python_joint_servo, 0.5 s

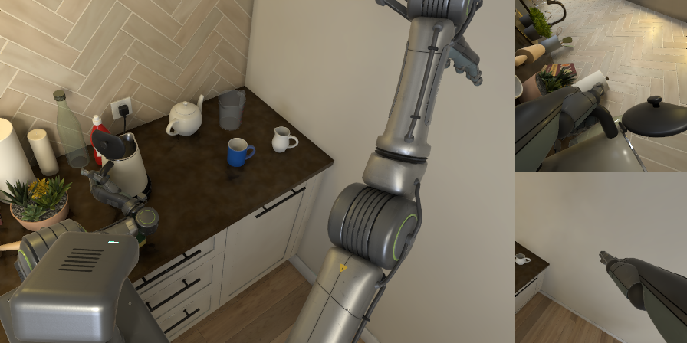R joints 122 9 34 14 -115 25, 711 19 790, 0 0 -100, 100 0 0, 34, tips 67 123 88, 31 168 119, 5 182 121, -21 172 116, -47 143 106. L joints -10 33 102 109 108 -1, 332 734 183, 38 90 22, 92 -37 -9, 0, tips 64 -119 92, 26 -52 91, 6 -55 88, -14 -55 84, -35 -60 88. Torso joints 891. Camera 47 -243 1211, 50 47 -73, 77 -63 11
right.servo_j([2.134, 0.165, 0.585, 0.245, -2.007, 0.428])
right.gripper.move(0.034)
right.move_thumb(0.067, 0.123, 0.088)
right.move_index(0.031, 0.168, 0.119)
right.move_middle(0.005, 0.182, 0.121)
right.move_ring(-0.021, 0.172, 0.116)
right.move_little(-0.047, 0.143, 0.106)
left.servo_j([-0.183, 0.577, 1.785, 1.897, 1.887, -0.019])
left.gripper.move(0.000)
left.move_thumb(0.064, -0.119, 0.092)
left.move_index(0.026, -0.052, 0.091)
left.move_middle(0.006, -0.055, 0.088)
left.move_ring(-0.014, -0.055, 0.084)
left.move_little(-0.035, -0.060, 0.088)
torso.move(0.891)

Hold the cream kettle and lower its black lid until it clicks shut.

right.servo_j([2.133, 0.165, 0.587, 0.245, -2.007, 0.428])
right.move_thumb(0.067, 0.124, 0.088)
right.move_index(0.031, 0.171, 0.115)
right.move_middle(0.005, 0.182, 0.122)
right.move_little(-0.047, 0.145, 0.103)
left.servo_j([-0.178, 0.567, 1.762, 1.900, 1.881, 0.019])
left.move_thumb(0.065, -0.119, 0.092)
left.move_index(0.026, -0.055, 0.089)
left.move_middle(0.006, -0.056, 0.086)
left.move_ring(-0.014, -0.056, 0.084)
